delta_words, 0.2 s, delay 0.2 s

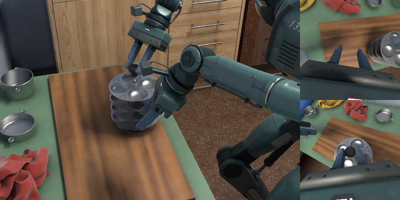R -43 624 973, -45 71 -54, -77 0 64, 30. L -15 642 775, -57 82 7, 12 1 99, 44. Base. Camera 1611, 0 60 80, 100 0 0

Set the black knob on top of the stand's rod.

R right 1 down 13 tipaway 0 close 30 L right 0 B500500500
